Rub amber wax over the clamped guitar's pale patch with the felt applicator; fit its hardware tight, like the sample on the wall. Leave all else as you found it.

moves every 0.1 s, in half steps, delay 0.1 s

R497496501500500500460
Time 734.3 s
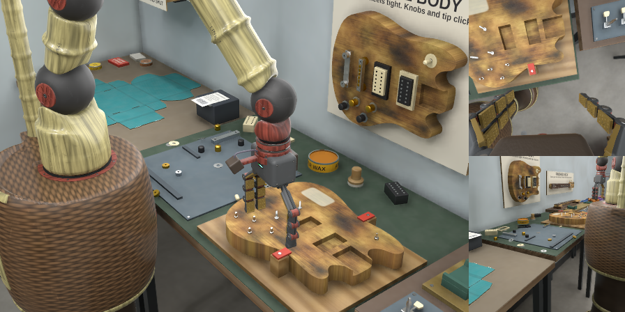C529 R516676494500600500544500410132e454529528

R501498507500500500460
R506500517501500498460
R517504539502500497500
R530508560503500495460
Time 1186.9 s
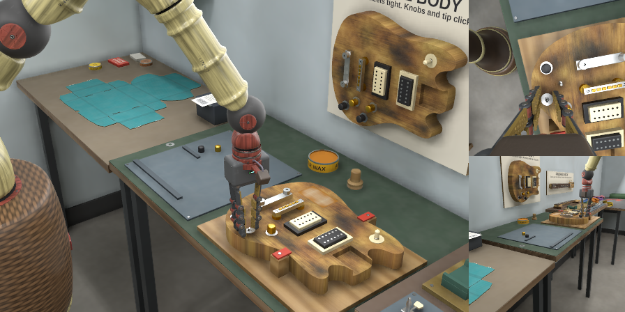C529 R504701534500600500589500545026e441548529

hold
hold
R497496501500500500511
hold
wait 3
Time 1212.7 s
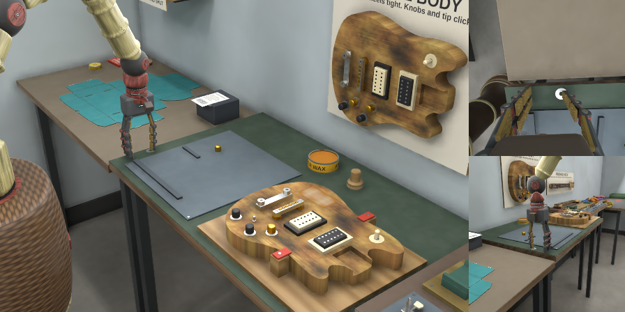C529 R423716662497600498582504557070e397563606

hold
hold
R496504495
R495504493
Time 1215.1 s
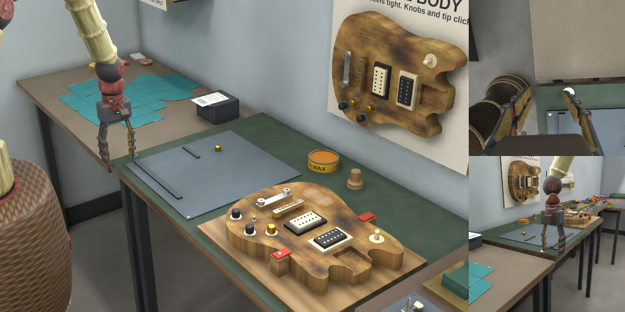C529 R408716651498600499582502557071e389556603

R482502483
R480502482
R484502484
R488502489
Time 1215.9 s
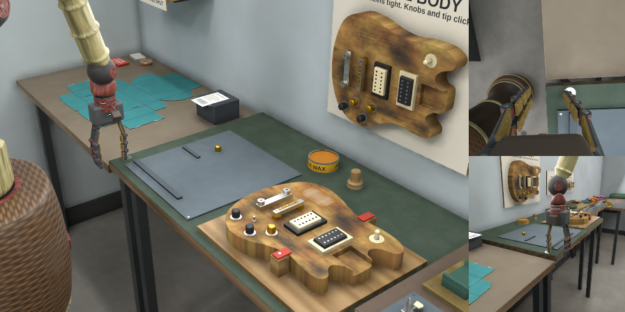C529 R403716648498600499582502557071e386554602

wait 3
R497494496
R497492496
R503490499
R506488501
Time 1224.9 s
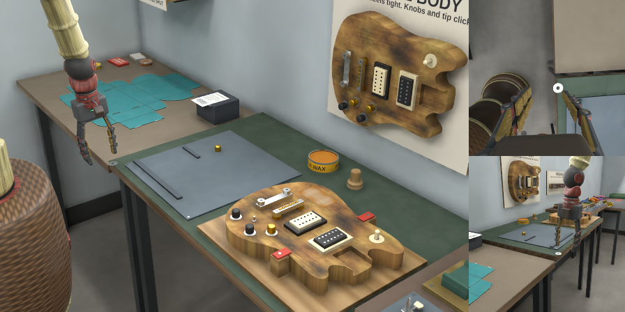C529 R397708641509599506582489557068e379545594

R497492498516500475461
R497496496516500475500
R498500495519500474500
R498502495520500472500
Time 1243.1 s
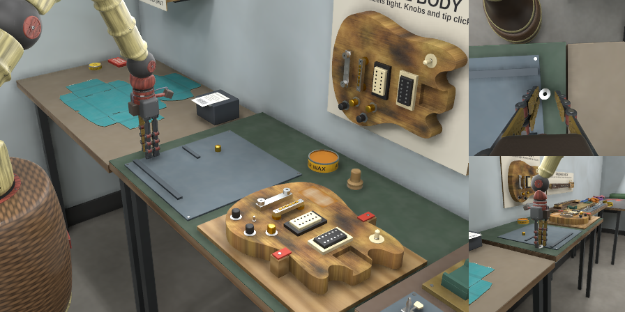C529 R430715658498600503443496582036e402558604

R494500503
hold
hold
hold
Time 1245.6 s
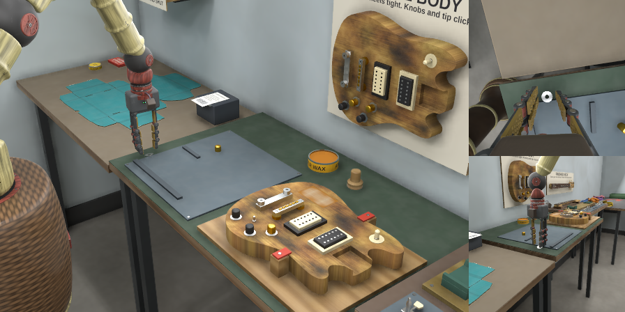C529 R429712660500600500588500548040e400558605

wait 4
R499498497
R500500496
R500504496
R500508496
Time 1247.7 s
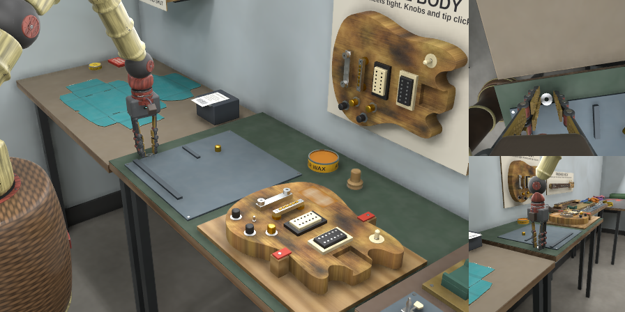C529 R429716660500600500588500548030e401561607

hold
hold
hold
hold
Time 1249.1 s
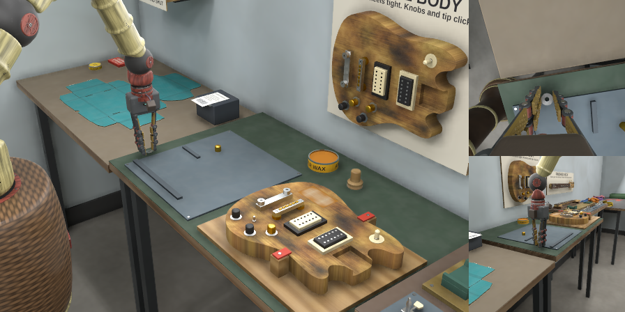C529 R430713659500600500589500545026e400557604

R552472424500558500500
R563476407500570500500
R568476398500578500500
R569476397497580501500
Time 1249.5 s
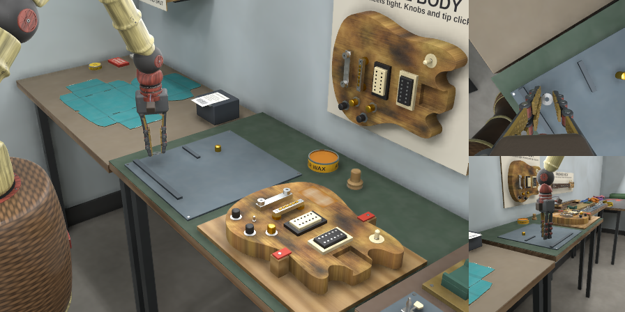C529 R440707644500600501600500506026e407550595

R569476397497582501500
R569478397498582499500
R570478395498580499500
R570476395498580499500
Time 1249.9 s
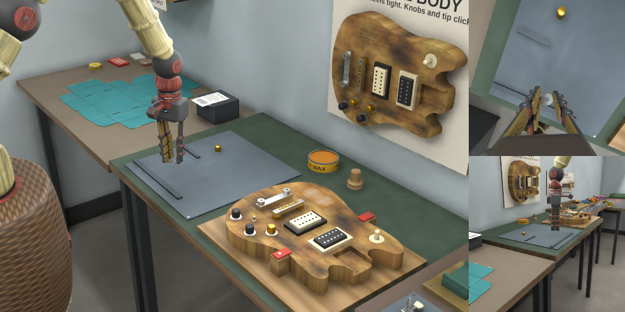C529 R455703621499600501585501447026e415545581

R570476395498582499500
R570476395497582498500
R572476396497582498500
R572478396498580499500
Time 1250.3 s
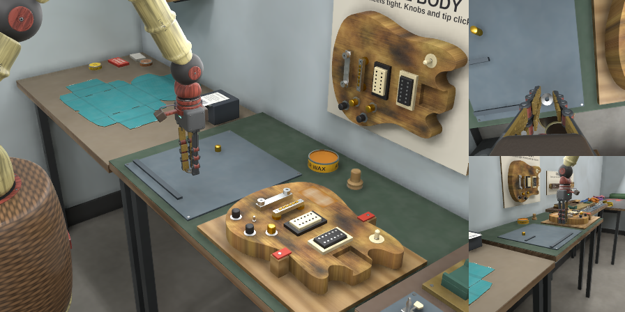C529 R470698599500600501539501408026e423541566

R572478396498580499500
R572476396498582499500
R572478396498582499500
R572480396498580499500
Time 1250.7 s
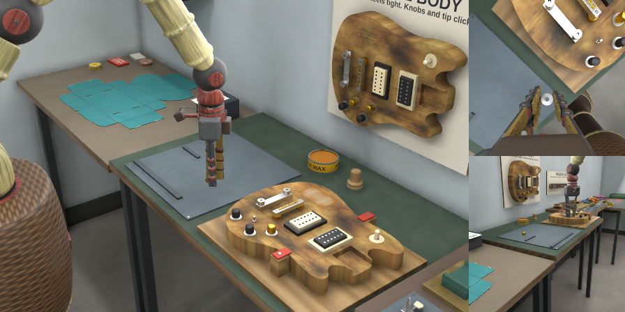C529 R484695579500600501487501401026e429540552

R571484398498580499500
R569494401498578499500
R563504407498572499500
R551516425498558499500
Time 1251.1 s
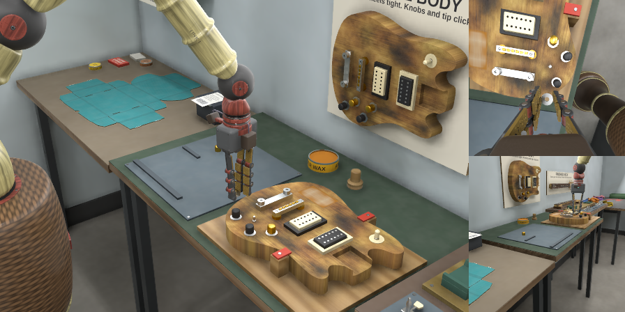C529 R501692554500600501427500432026e435542539

R538520448497542498500
R520520472497524498500
R508512491498510499500
hold
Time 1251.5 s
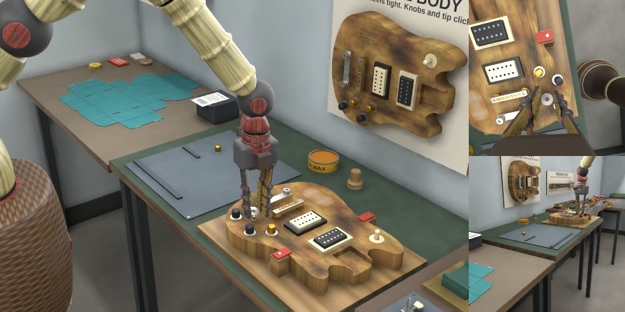C529 R510696541500600500409500460026e441547533

R498498499
hold
hold
hold
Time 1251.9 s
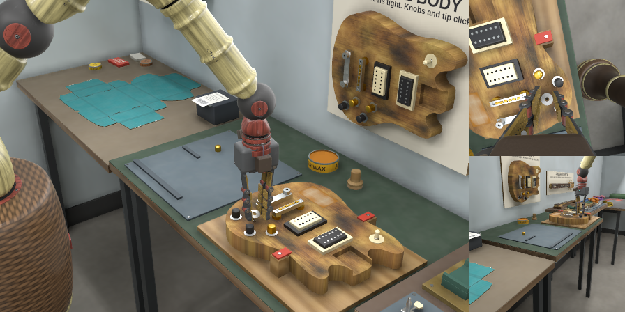C529 R510697541500600500408500461026e442548533

hold
R498496503
R495496504
R495496504
hold
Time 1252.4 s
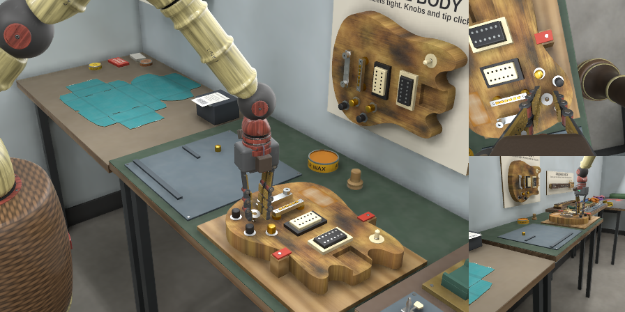C529 R510697541500600500408500461026e442548533

hold
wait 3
R497500501
R497504501501500498500
R497506501
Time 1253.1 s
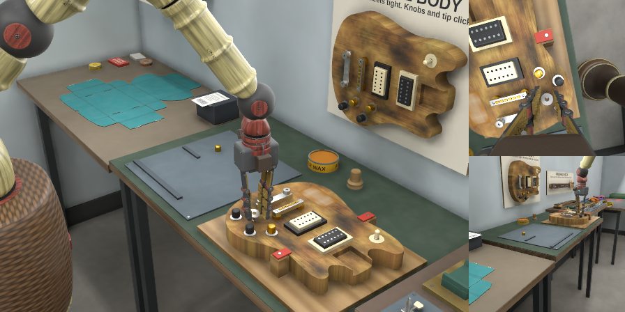C529 R510697541500600500408500460026e442548533

R498506499
R498508499
R497508501
R497508501
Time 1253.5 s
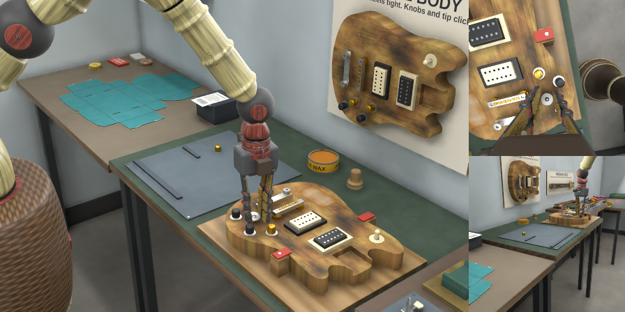C529 R510699541500600500408500460026e443549533

R497506501
R497504501
hold
hold
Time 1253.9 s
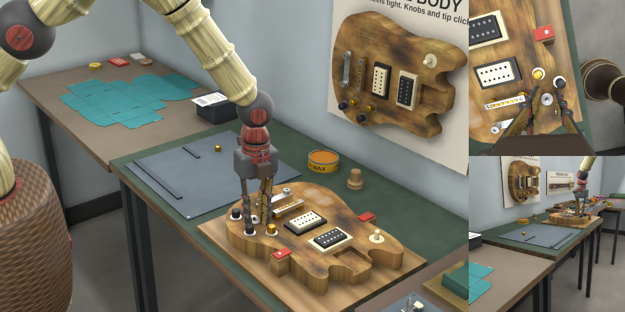C529 R510702541500600500408500460026e444550533

hold
R498496499500500500511
hold
hold
hold
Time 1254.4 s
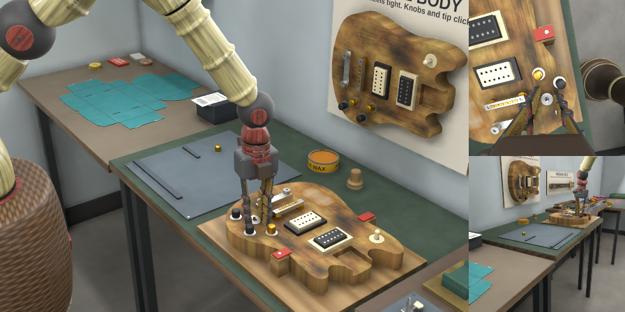C529 R510702541500600500408500460029e444550533

hold
hold
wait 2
R497492501
R497484501
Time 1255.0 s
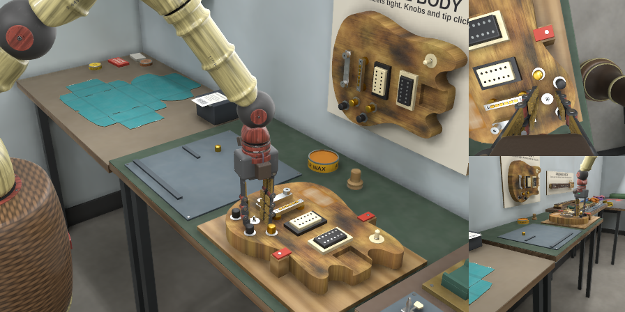C529 R510702541500600500408500460037e444550533

R497472501
R495462504500500500497
R492458518500494500500
R487462539500486500500
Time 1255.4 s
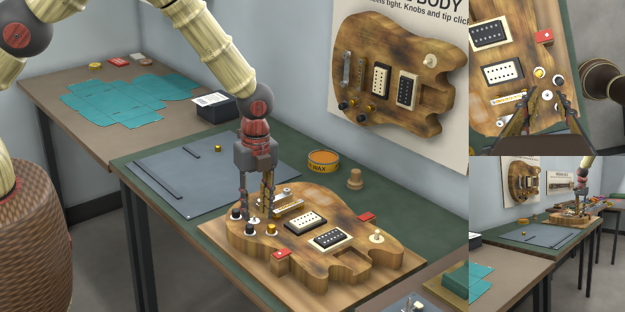C529 R510696542500600500408500460037e441547533

R483472568500476500500
R478484593500466500500
R472496612500460500500
R471504621500456500500
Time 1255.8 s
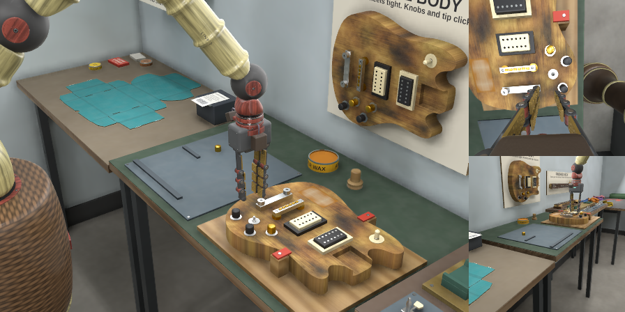C529 R506691558500600500418500442034e437544540

R470508623500456500500
R470512623502456501500
R470514623502454501500
R472516624503454499500
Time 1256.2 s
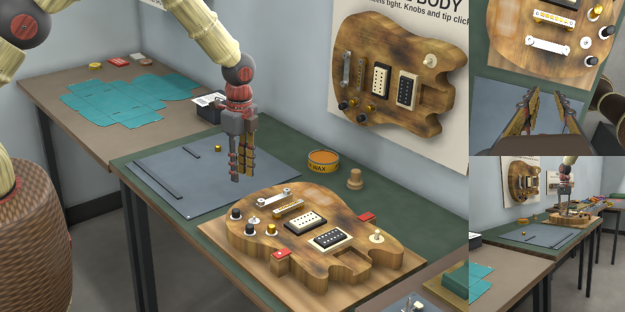C529 R500694585500600499442499419034e435547555

R471518621503456499500
R471516621503456499500
R471516621502454501500
R473516622502456501500
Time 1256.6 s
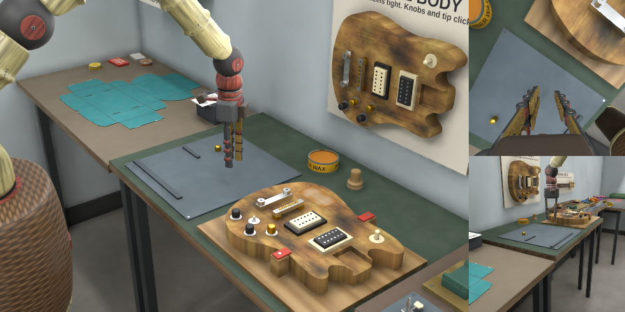C529 R494698613500600499473500404034e432553570

R474516621503456499500
R472516620503456499500
R473516618503456499500
R475516614503458499500
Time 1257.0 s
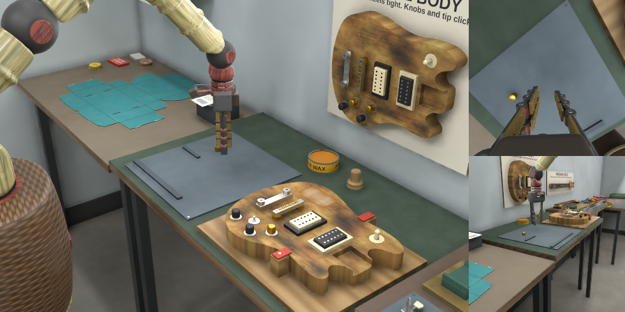C529 R489703640500600499506499400034e429562585

R479516596502464501500
R483514571502472501500
R489510540504484500500
R495504518503492499500
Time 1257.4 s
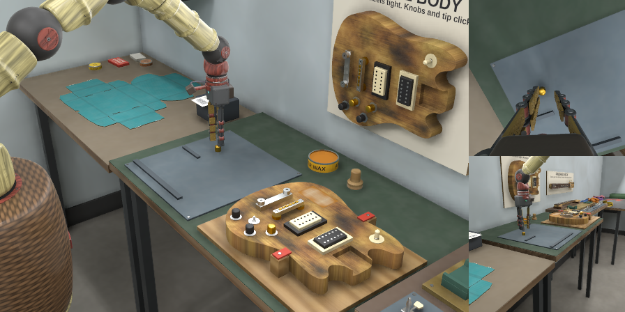C529 R485706658500600499529499404034e427574597

R498498503
R500496500
hold
hold
hold
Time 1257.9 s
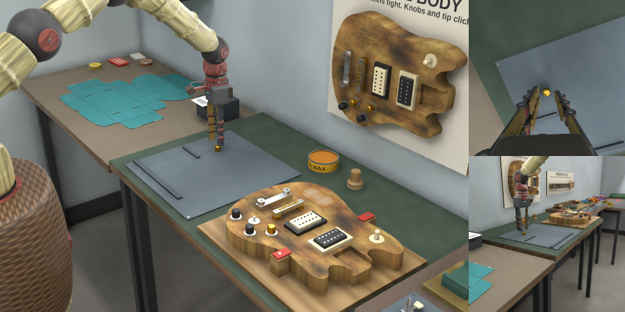C529 R484707661500600500532500405034e426575598

hold
R498496495
R499496493
hold
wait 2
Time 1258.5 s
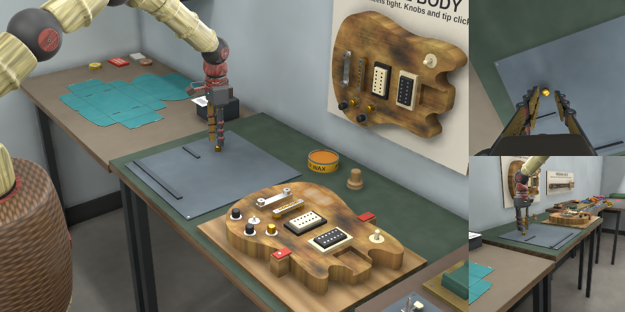C529 R485707661500600500532500405034e426575598

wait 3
R497498496
R497500498
R497508498
R497514501
R497520498
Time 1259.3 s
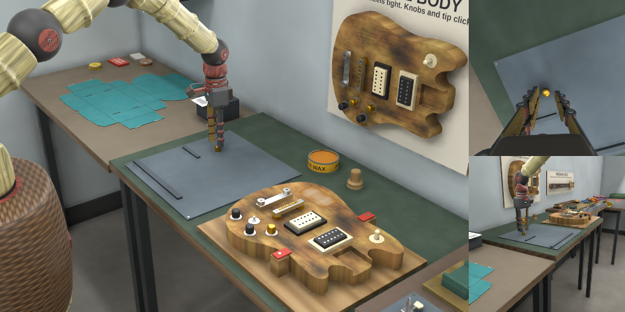C529 R484709661500600500532500405034e426576598

R497520498
R497514496
R499506497
R499500497
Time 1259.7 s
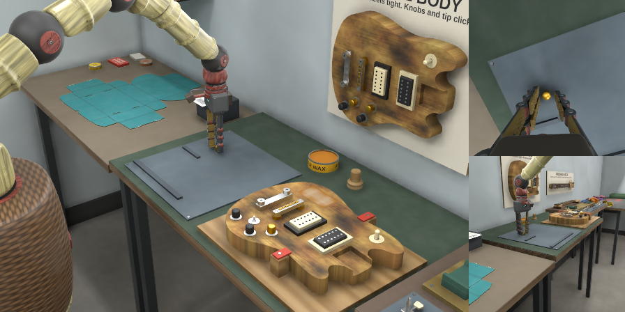C529 R484714661500600500532500405034e427579599

hold
R499496497502500501466
hold
hold
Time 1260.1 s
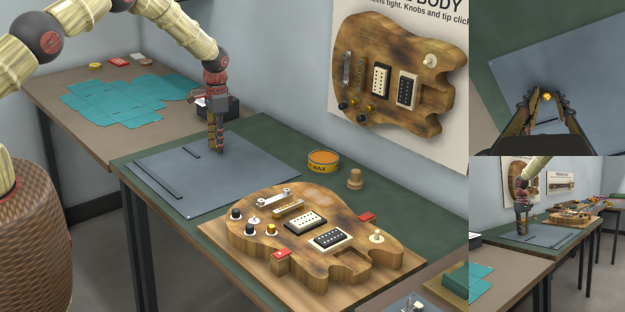C529 R484714661500600500532501405034e427579599

hold
hold
hold
hold
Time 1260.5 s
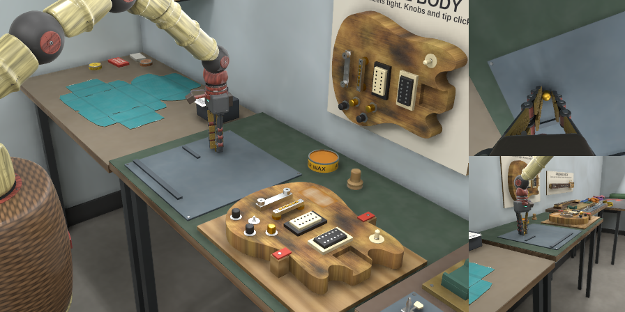C529 R484714661500600500532501405018e427579599

hold
hold
hold
hold
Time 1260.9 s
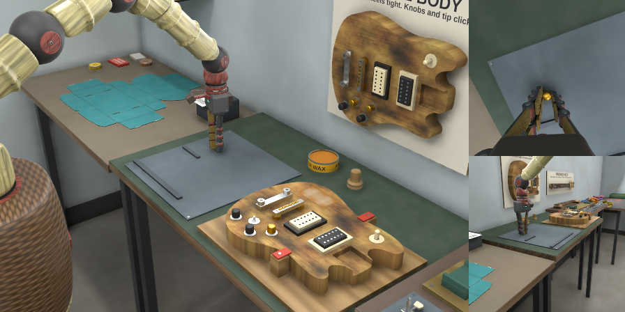C529 R484714661500600500532501405018e428579599

hold
R499494497
R499490497
R499484497
R498478495
R503474479500502500500
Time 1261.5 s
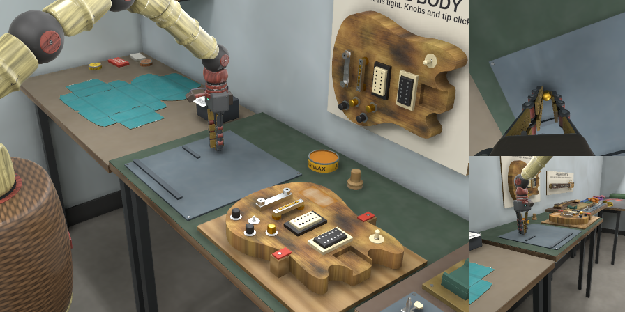C529 R484712661500600501532501405018e427578599

R507470458
R512470429500504500500
R520470406500508500500
R524472387500510500500
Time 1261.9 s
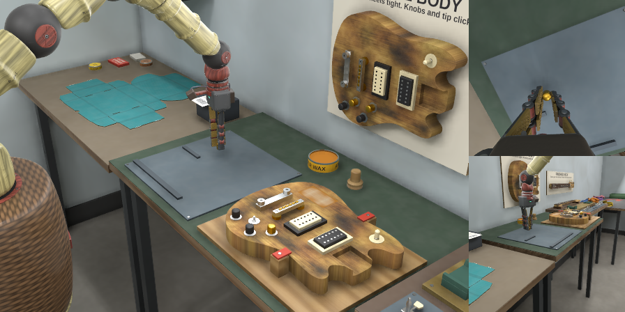C529 R486708653500600501530501405018e428571594

R524472378499510502500
R526472375497508501500
R526472375498508499500
R526474375498510499500
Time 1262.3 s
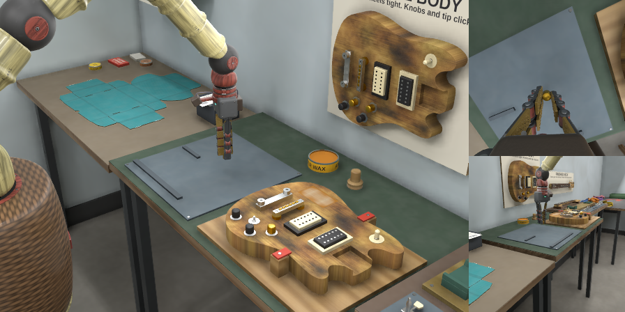C529 R491702627500600501524501403018e431560580

R525472374497510501500
R525472374497510501500
R527472373498510499500
R527474373498510499500
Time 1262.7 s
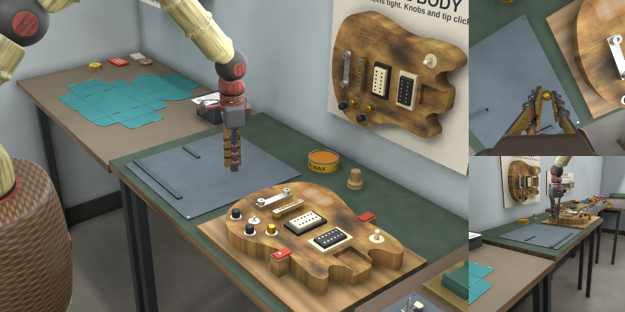C529 R497696597500600501515501401018e433551565

R526474375499508502500
R528474376499508502500
R528478376497510501500
R527490378498510499500
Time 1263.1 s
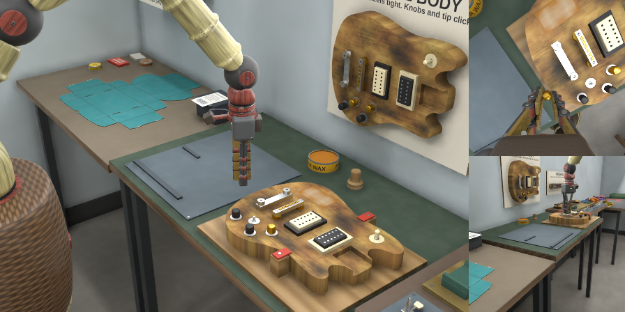C529 R503691570500600501509501400018e434545549

R526500384498508499500
R520508403498508499500
R514514430
R508514461498502499500
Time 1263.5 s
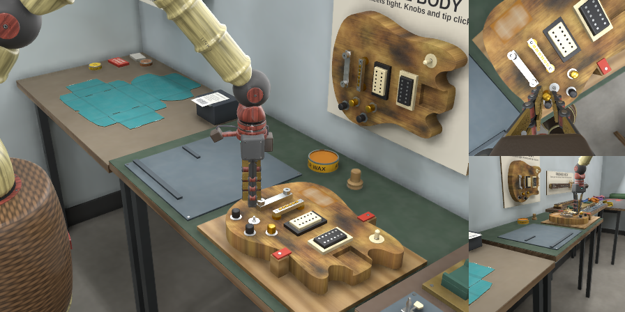C529 R508693547500600501502501400018e437545536

R503508483498502499500
R497502496
hold
hold
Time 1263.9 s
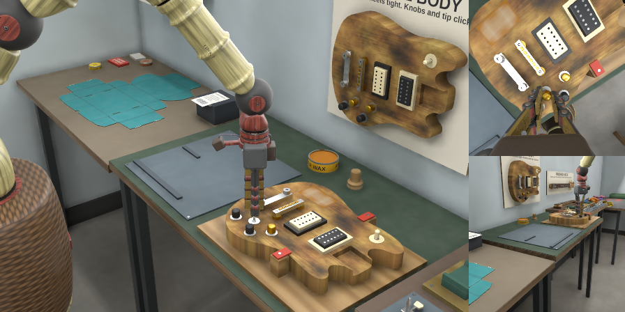C529 R509695543500600501501501400018e439547533

hold
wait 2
R498498503
R497498505
hold
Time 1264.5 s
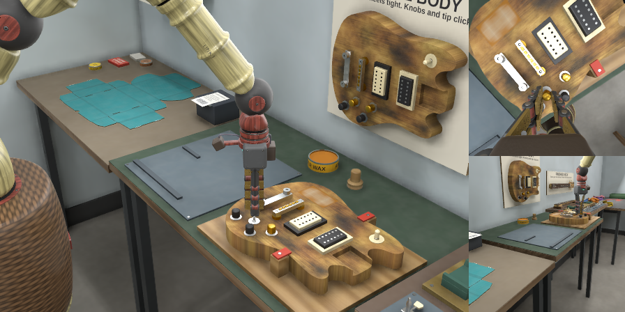C529 R509695544500600501501501400018e439547534

hold
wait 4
R498498499
R496502500
R496506500
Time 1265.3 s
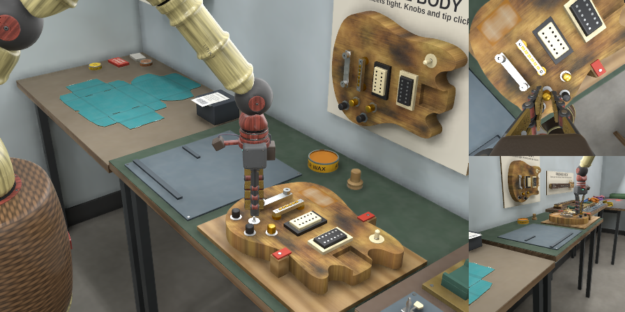C529 R509695544500600501501501400018e439547534

R497508501
R498506499
R497506501
R497506501
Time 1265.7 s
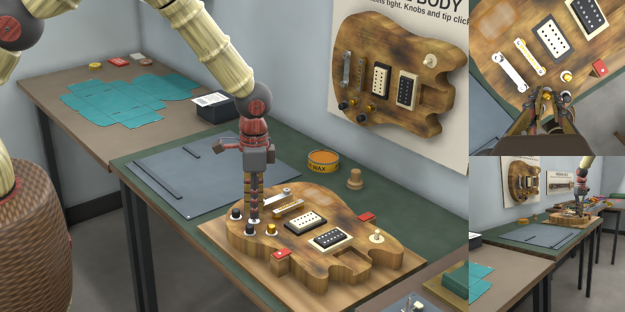C529 R509697544500600501501501400018e440548534

R497506501
R498504499
hold
hold
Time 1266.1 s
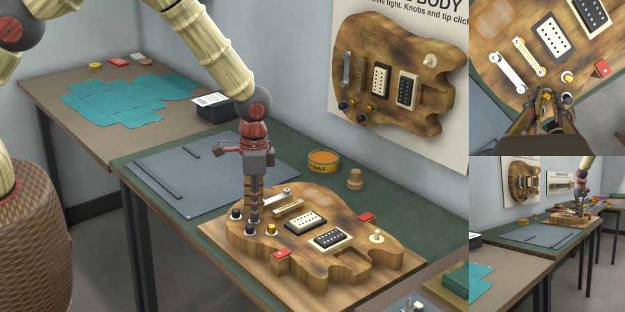C529 R509699544500600501501501400018e441549534

hold
R497496501497500501511
hold
R497496501500500500500
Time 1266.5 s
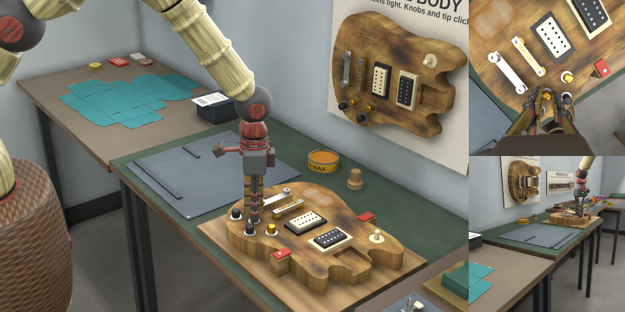C529 R509699544500600499501499400018e441550534

hold
hold
hold
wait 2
R497486501
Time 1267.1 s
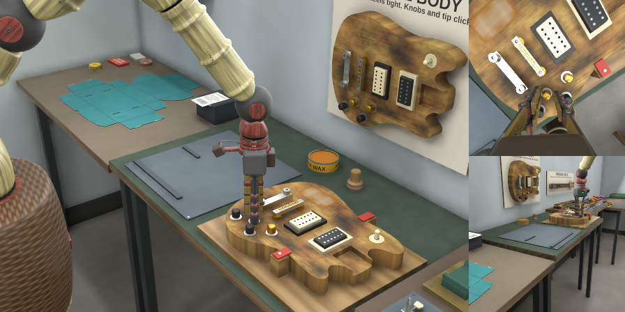C529 R509699544500600500501500400029e441550534

R497476501
R497472501
R497474501
hold
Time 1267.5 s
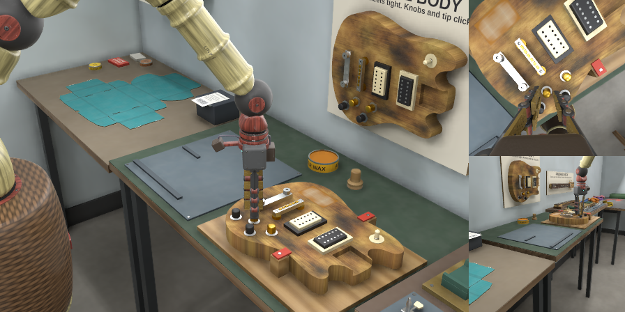C529 R509696544500600500501500400029e439547534

R498492499
hold
R498496499500500500471
hold
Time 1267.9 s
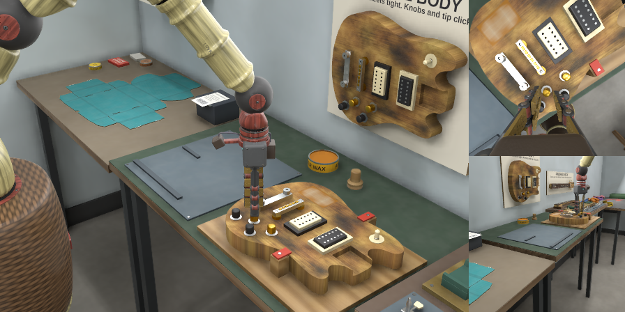C529 R509694544500600500501500400029e439547534

hold
hold
hold
hold
hold
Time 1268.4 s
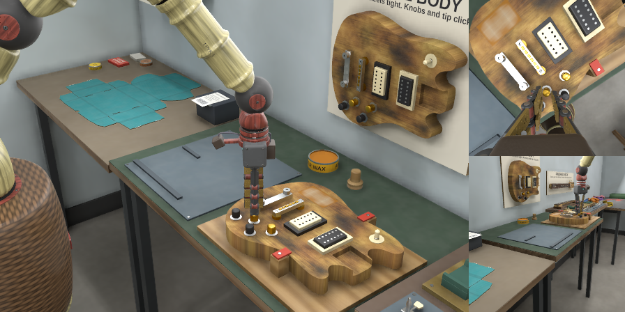C529 R509694544500600500501500400016e439547534

hold
hold
hold
hold
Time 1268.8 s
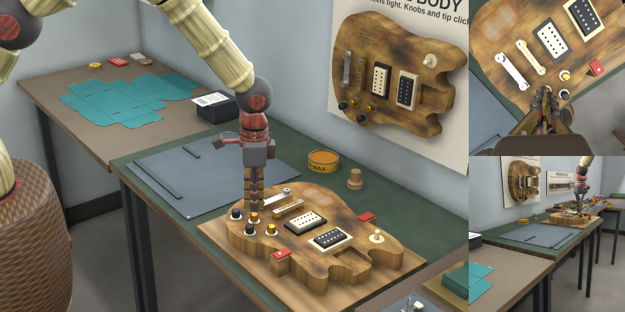C529 R509694544500600500501500400000e439547534

hold
R497502501
R497506501
R497510501
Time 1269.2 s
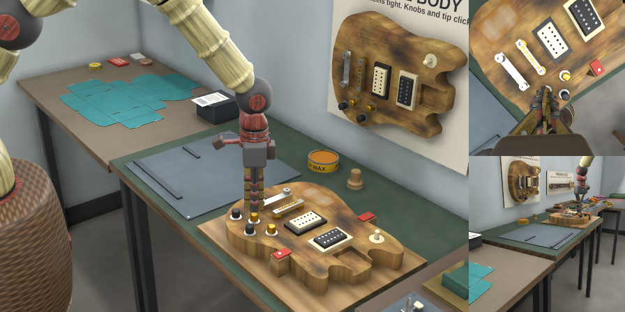C529 R509695544500600500501500400000e439547534

R497512501
R497514501
R497516501
R497520501
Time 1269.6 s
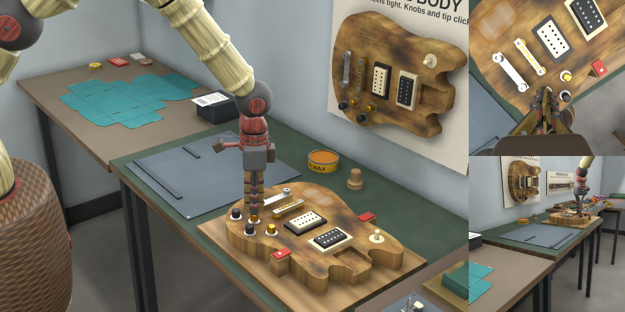C529 R509697544500600500501500400000e440548534

R497524501
hold
hold
R497518501
